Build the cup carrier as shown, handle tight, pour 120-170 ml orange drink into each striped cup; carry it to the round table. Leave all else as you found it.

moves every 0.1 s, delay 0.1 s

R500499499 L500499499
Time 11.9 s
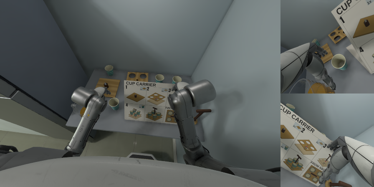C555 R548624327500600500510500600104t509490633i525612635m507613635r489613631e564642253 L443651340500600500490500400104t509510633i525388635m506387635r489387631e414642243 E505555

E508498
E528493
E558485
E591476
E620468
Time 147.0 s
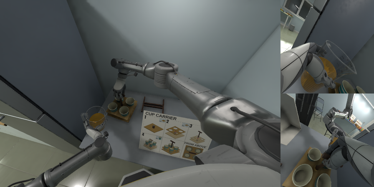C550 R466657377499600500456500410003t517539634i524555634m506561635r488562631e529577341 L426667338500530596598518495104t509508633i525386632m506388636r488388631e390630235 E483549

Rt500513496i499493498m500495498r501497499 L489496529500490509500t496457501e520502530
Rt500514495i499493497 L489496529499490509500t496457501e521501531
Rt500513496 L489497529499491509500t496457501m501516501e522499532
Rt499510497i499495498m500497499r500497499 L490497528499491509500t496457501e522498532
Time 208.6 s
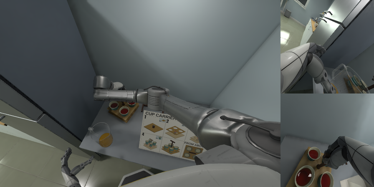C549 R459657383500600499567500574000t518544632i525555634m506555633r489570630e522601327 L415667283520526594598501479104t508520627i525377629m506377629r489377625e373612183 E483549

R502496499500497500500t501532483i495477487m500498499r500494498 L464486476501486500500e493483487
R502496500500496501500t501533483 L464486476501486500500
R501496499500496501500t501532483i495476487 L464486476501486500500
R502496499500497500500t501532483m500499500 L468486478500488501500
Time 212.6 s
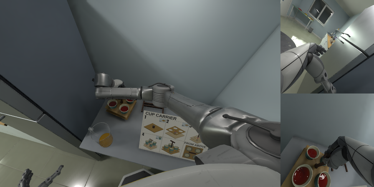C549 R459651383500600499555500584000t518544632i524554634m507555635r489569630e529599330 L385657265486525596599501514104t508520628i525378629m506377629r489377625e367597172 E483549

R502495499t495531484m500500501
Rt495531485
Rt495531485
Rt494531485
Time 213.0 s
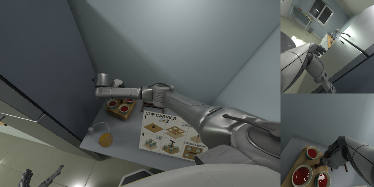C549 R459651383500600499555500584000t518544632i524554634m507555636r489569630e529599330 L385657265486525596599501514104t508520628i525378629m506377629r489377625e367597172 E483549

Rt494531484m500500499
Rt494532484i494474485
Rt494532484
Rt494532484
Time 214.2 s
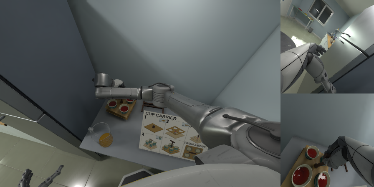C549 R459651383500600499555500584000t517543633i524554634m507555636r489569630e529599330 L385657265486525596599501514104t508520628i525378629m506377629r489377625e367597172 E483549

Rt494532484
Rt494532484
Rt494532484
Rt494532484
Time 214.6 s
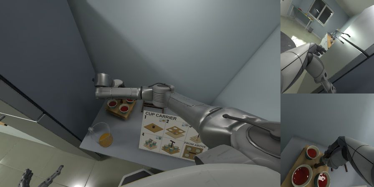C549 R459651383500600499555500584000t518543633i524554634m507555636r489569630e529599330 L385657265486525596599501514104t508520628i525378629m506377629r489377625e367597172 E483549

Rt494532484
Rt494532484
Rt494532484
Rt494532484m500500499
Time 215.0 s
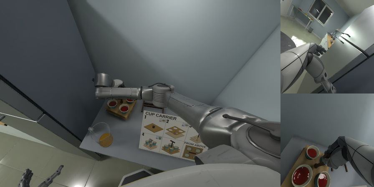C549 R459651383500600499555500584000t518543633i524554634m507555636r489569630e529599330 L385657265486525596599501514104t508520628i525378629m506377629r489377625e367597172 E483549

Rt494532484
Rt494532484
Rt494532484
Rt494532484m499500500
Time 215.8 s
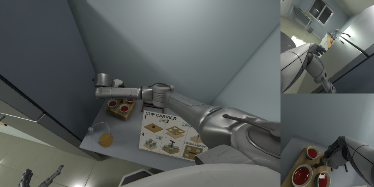C549 R459651383500600499555500584000t518544633i524554634m506555635r489569630e529599330 L385657265486525596599501514104t508520628i525378629m506377629r489377625e367597172 E483549

Rt494532484
Rt494532484
Rt494532484
Rt494532484
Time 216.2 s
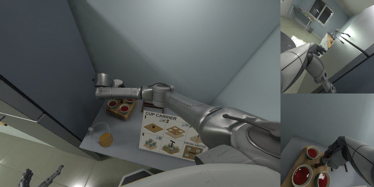C549 R459651383500600499555500584000t518543633i524554634m506555635r489569630e529599330 L385657265486525596599501514104t508520628i525378629m506377629r489377625e367597172 E483549

Rt494532484
Rt494532484
Rt494532484
Rt494532484
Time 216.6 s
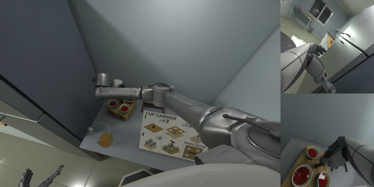C549 R459651383500600499555500584000t518544633i524554634m506555635r489569630e529599330 L385657265486525596599501514104t508520628i525378629m506377629r489377625e367597172 E483549

Rt494532484
Rt494532484
Rt494532484r499493498
Rt494532484
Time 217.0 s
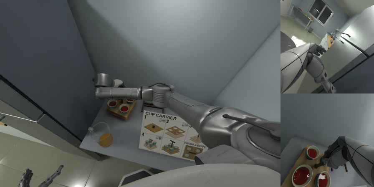C549 R459651383500600499555500584000t518544633i524554634m506555635r489569630e529599330 L385657265486525596599501514104t508520628i525378629m506377629r489377625e367597172 E483549

Rt494532484
Rt494532484
Rt494532484
Rt494532484
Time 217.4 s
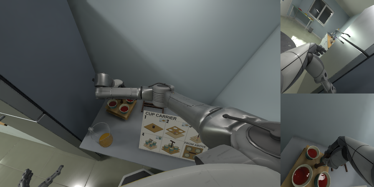C549 R459651383500600499555500584000t518543633i524554634m506555635r488569630e529599330 L385657265486525596599501514104t508520628i525378629m506377629r489377625e367597172 E483549

Rt494532484
Rt494532484
Rt494532484
Rt494532484
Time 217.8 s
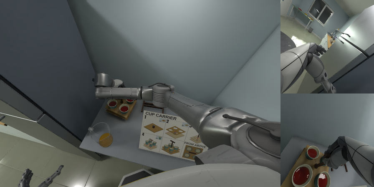C549 R459651383500600499555500584000t518543633i524554634m506555635r488569630e529599330 L385657265486525596599501514104t508520628i525378629m506377629r489377625e367597172 E483549

Rt494532484
Rt494532484
Rt494532484
Rt494532484
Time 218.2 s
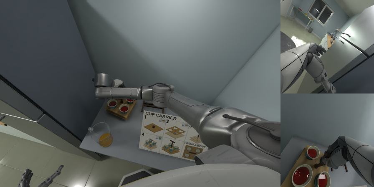C549 R459651383500600499555500584000t518543633i524554634m506555635r488569630e529599330 L385657265486525596599501514104t508520628i525378629m506377629r489377625e367597172 E483549

Rt494532484
Rt494532484r501493497
Rt494532484
Rt494532484
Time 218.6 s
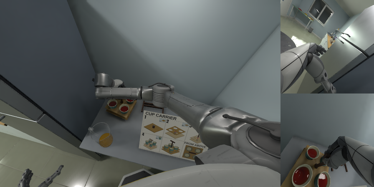C549 R459651383500600499555500584000t518543633i524554634m506555635r488569630e529599330 L385657265486525596599501514104t508520628i525378629m506377629r489377625e367597172 E483549

Rt494532484
Rt494532484
Rt494532484
Rt494532484
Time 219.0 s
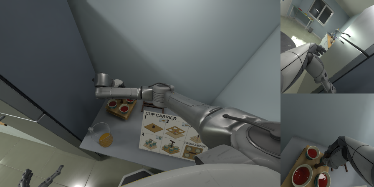C549 R459651383500600499555500584000t518543633i524554634m506555635r489569630e529599330 L385657265486525596599501514104t508520628i525378629m506377629r489377625e367597172 E483549

Rt494532484
Rt494532484
Rt494532484
Rt494532484
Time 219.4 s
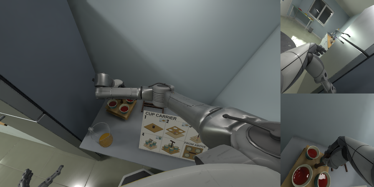C549 R459651383500600499555500584000t518543633i524554634m506555635r489569630e529599330 L385657265486525596599501514104t508520628i525378629m506377629r489377625e367597172 E483549

Rt494532484
R502493498t494532484
R501482498t494532484
R501471498500499500500t494532484
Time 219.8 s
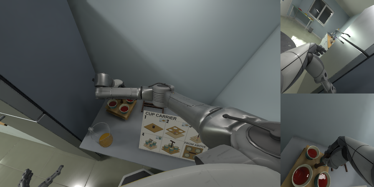C549 R459651383500600499555500584000t517543633i524554634m506555635r489569630e529599330 L385657265486525596599501514104t508520628i525378629m506377629r489377625e367597172 E483549

R500463497501496499500t494532484
R499461495501493499500t494532484
R498462492500490499500t494532484e506484511
R498465491499488500500t494532484e509485511
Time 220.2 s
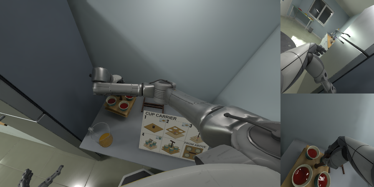C549 R458638382500600501550499587000t517543633i524553634m506555635r489569630e530596333 L385657265486525596599501514104t508520628i525378629m506377629r489377625e367597172 E483549

R497465490499486500500t494532484e508485510
R498465490500486500500t494532484e508486509
R498467489500486499500t494532484e507486508
R497468488500486499500t494532484e506485508
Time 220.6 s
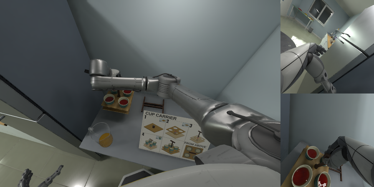C549 R456625379500600500532500595000t518543633i524554634m506555635r489569630e535590337 L385656265486525596599501514104t508520628i525378629m506377629r489377625e367597172 E483549

R497469487500486500500t494532484e506486507
R497471485499486500500t494532484e506488506
R497473483499485500500t494532484e505488506
R497474483500485500500t494532484e505488506
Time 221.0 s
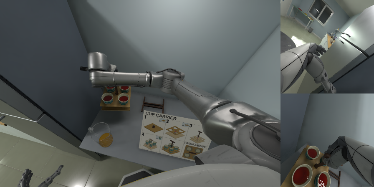C549 R455614373500600500512499599000t517543633i524553634m506555635r489569630e538585340 L385656265486525596599501514104t508520628i525378629m506377629r489377625e367597172 E483549

R497474482500486500500t494532484e505489505
R497474482500486500500t494532484e506480508
R496475481500485499500t494532484e507474510
R496477478499485499500t494532484r500494498e505477508
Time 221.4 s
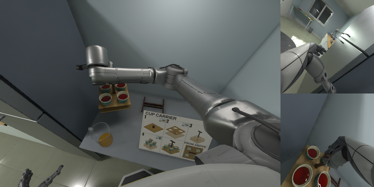C549 R452604366500600501490499599000t517543633i524553634m506555635r489569630e541580343 L385656265486525596599501514104t508520628i525378629m506377629r489377625e367597172 E483549

R495480474499485500500t494532484e506474508
R494482469500486500500t494532484e503475507
R494485463500486500500t494532484e498487503
R492489459499486500500t494532484r500493498e493496500
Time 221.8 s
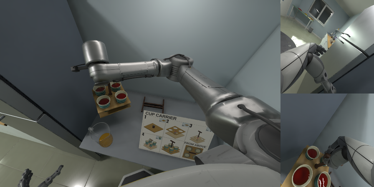C549 R450597356501600501468499595000t517543633i524553634m506555635r489569630e543570346 L385656265486525596599501514104t508520628i525378629m506377629r489377625e367597172 E483549

R491492457499487500500t494532484m500499500e490495500
R492492457500488500500t494532484e491482503
R493492457500487500500t494532484e489482502
R493492458499487500500t494532484e488491500
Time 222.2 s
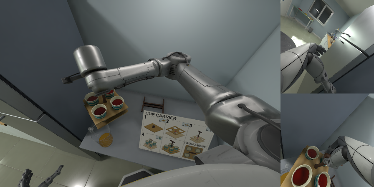C549 R445595336500600501448499585000t518543633i524553634m507555635r489569630e539565347 L385656265486525596599500514104t508520628i525378629m506377629r489377625e367597172 E483549

R492494457499488500500t494532484e482499497
R492494458500488500500t494532484e481497497
R492493459500488500500t494532484e480498496
R493492462500489500500t494532484r500493497e481497496
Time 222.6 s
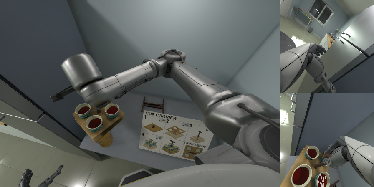C549 R441594321500600501435499576000t517543633i524553634m507555635r489568630e533565346 L385656265486525596599501514104t508520628i525378629m506377629r489377625e367597172 E483549

R495493468500490500500t494532484e485497497
R497494475500492500500t494532484e489497498
R499495486t494532484e492499498
R501495495t494532484e497498500
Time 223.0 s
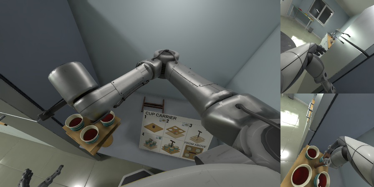C549 R438593307500600501424499565000t517543633i524553634m507555635r489568630e526564344 L385656265486525596599500514104t508520628i525378629m506377629r489377625e368597173 E483549

R502496499t494532484e500498501
Rt494532484e500497501
Rt494532484r500494498
Rt494532484
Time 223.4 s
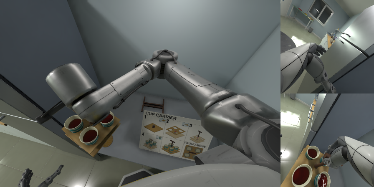C549 R438593306500600500424500565000t517543633i524553634m507555635r489568630e525564344 L385656265486525596599501514104t508520628i525378629m506377629r489377625e367597172 E483549

Rt494532484
Rt494532484
Rt494532484
Rt494532484
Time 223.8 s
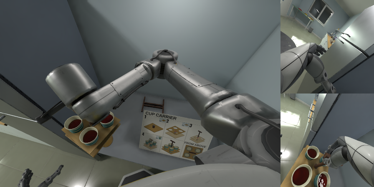C549 R438593306500600500424500565000t517543633i524553634m507555635r489568630e526564344 L385656265486525596599501514104t508520628i525378629m506377629r489377625e367597173 E483549

Rt494532484
Rt494532484
Rt494532484
Rt494532484
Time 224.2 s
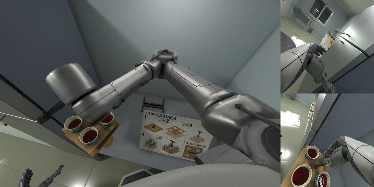C549 R438593306500600500424500565000t517543633i524553634m507555635r489568630e526564344 L385656265486525596599501514104t508520628i525378629m506377629r489377625e367597172 E483549

Rt494532484
Rt494532484 B499501505
Rt494532484 B499502513
Rt494532484 B498504521
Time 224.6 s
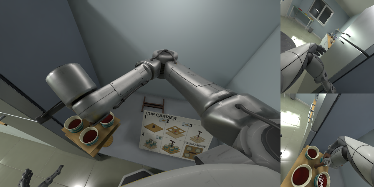C549 R438593306500600500424500565000t517543633i524553634m507555635r489568630e524564344 L385656265486525596599501514104t508520628i525378629m506377629r489377625e367597171 E483549

Rt494532484 B497506530
Rt494533484 B495508538
Rt494532484 B495509546
Rt494533484 B494510553
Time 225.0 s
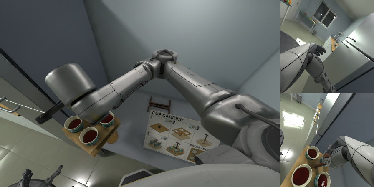C549 R438593306500600500424500565000t517543633i524553634m506555635r489568630e525564343 L384656265486525596599501514104t508520628i525378629m506377629r489377625e367597172 E483549

Rt494533484 B493511560
Rt494533484 B492512565
Rt494533484 B492513571
Rt494533484 B491514575
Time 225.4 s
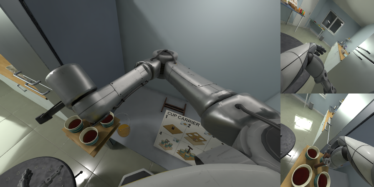C549 R438593306500600500424500565000t517543633i524553634m507555635r489568630e525564343 L385656265486525596599501514104t508520628i525378629m506377629r489377625e367597172 E483549

Rt494533484 B490514578
Rt494533484 B490515581
Rt494533484 B490515583
Rt494533484 B490516584
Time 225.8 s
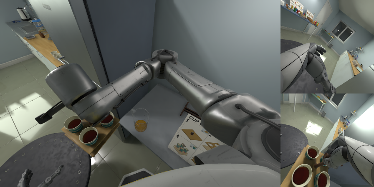C549 R438593306500600500424500565000t517543633i524553634m507555635r489568630e526564344 L385656265486525596599500514104t508520628i525378629m506377629r489377625e368597172 E483549

Rt494533484 B490515583
Rt494533484 B490515583
Rt494533484 B490515581
Rt494533484 B491515578
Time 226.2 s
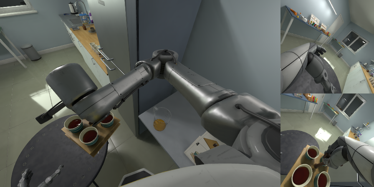C549 R438593306500600500424500565000t517543633i524553634m507555635r489568630e526564344 L385656265486525596599500514104t508520628i525378629m506377629r489377625e368597172 E483549

Rt494533484 B491514574
Rt494533484 B492513569
Rt494533484 B493511564
Rt494533484 B493510558
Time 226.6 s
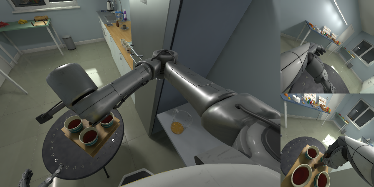C549 R438593306500600500424500565000t517543633i524553634m507555635r489568630e526564344 L385656265486525596599500514104t508520628i525378629m506377629r489377625e368597173 E483549

Rt494533484 B494510552
Rt494533483 B495509544
Rt494533483 B496507537
Rt494533484 B497505528
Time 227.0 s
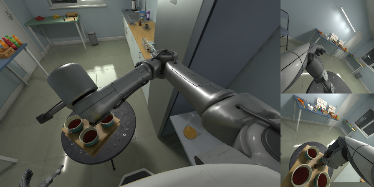C549 R438593306500600500424500565000t517543633i524553634m507555635r489568630e526564344 L385656265486525596599500514104t508520628i525378629m506377629r489377625e368597173 E483549

Rt494533484 B498504519
Rt494533484 B499502511
Rt494533483
Rt494533483
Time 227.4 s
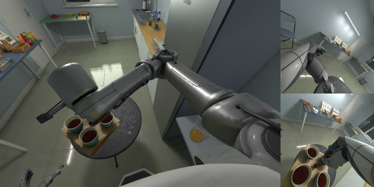C549 R438593307500600500424500565000t517543633i524553634m507555635r489568630e526564344 L385656265486525596599500514104t508520628i525378629m506377629r489377625e368597173 E483549

Rt494533484
Rt494533484
Rt494533484
Rt494533484
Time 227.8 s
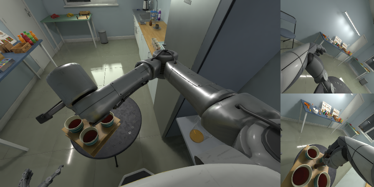C549 R438593306500600500424500565000t517543633i524553634m507555635r489568630e525564344 L385656265486525596599501514104t508520628i525378629m506377629r489377625e367597172 E483549

Rt494533484
Rt494533483
Rt494533483
Rt494533484
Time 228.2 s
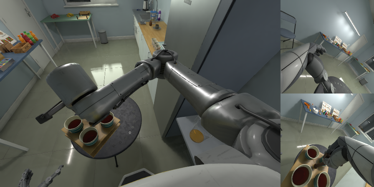C549 R438593306500600500424500565000t517543633i524553634m507555635r489568630e526564344 L385656265486525596599501514104t508520628i525378629m506377629r489377625e367597173 E483549

Rt494533484
Rt494533484
Rt494533483
Rt494533483
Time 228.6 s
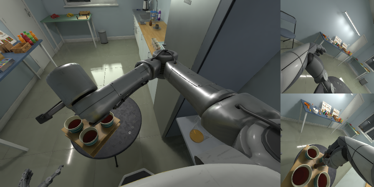C549 R438593306500600500424500565000t517543633i524553634m507555635r489568630e526564344 L385656265486525596599500514104t508520628i525378629m506377629r489377625e367597172 E483549

Rt494533483
Rt494533484
Rt494533484
Rt494533484
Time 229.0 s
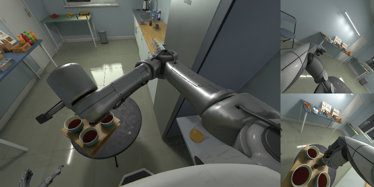C549 R438593306500600500424500565000t517543633i524553634m507555635r489568630e525564344 L385656265486525596599501514104t508520628i525378629m506377629r489377625e367597172 E483549

Rt494533483
Rt494533483
Rt494533483
Rt494533484
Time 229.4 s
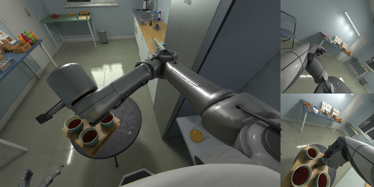C549 R438593306500600500424500565000t517543633i524553634m507555635r489568630e526564344 L385656265486525596599501514104t508520628i525378629m506377629r489377625e367597172 E483549

Rt494533484
Rt494533483
Rt494533483
Rt494533483
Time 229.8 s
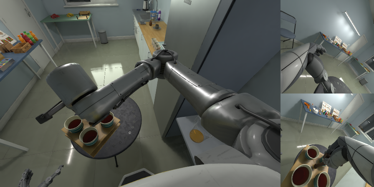C549 R438593306500600500424500565000t517543633i524553634m507555635r489568630e526564344 L385656265486525596599501514104t508520628i525378629m506377629r489377625e367597172 E483549

Rt494533484
Rt494533484
Rt494533483
Rt494533483
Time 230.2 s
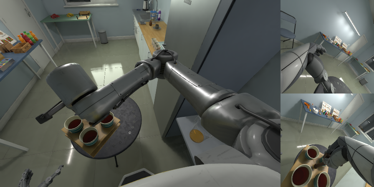C549 R438593306500600500424500565000t517543633i524553634m507555635r489568630e526564344 L385656265486525596599501514104t508520628i525378629m506377629r489377625e367597172 E483549

Rt494533483
Rt494533483
Rt494533483
Rt494533483
